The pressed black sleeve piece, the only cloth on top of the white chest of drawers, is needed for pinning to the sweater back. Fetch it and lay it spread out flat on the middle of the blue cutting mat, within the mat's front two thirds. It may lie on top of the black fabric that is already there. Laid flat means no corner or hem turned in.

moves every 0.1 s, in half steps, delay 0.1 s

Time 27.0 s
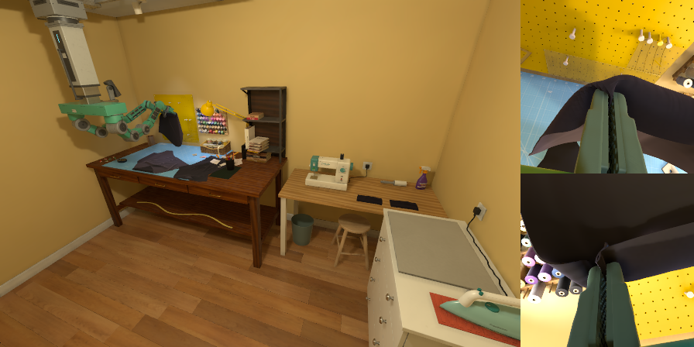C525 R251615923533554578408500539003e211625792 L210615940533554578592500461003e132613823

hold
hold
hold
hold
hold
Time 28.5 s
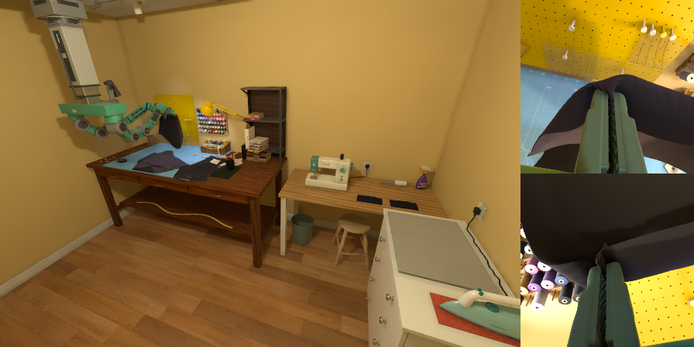C525 R251624920532556576408500539003e211631790 L211624937532556576592500461003e132619821

R492598442484498506500 L493596441484498506500
R487596430481498507500 L485594431480498509500
R484594424479498508500 L482594424480498509500
R479588421477500509500 L478590419479498508500
R476584418477500509500 L476586414477500509500
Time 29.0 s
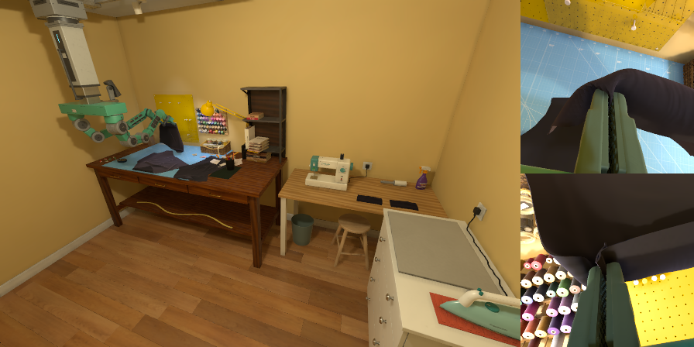C525 R247649901527571566408500538003e210645779 L206649918527571565593500462003e128632812

R474582415477500509500 L475582413476500511500
R472580414476498508500e492528471 L473580412476500511500e476528459
R472580409475498510500 L472580409476498508500
R470578410477500509500 L470576410476498508500
R469578407477500509500 L470576410477500509500
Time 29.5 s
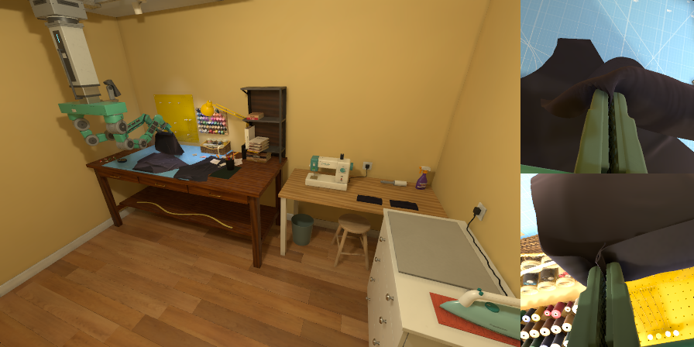C525 R241667881521583552407500538003e207656766 L200667898521583552593499462003e121641802

R468572409477500509500 L471574408477500509500
R470572410476500508500 L469572407477500509500
R467574406476500508500 L467572406477500509500
R465572406477500509500 L467572406477500509500
R466572405477500509500 L467572406477500509500
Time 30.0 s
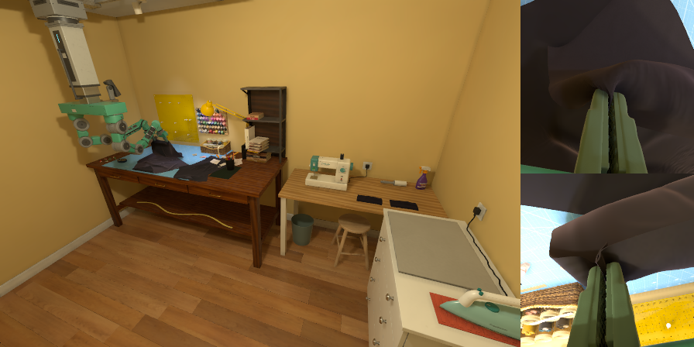C525 R233685858515592536407500538003e203664751 L192685874515592535593500462003e113648791

R466572408477500509500 L466570408477500509500
R466568408479500508500e491514466 L465568406477500509500e465510461
R466568408479500508500e492514471 L466568405480498509500e464508463
R466568405481500507500 L466566408480498509500e464520463
R465570402483500508500 L466568408481500507500e465532466
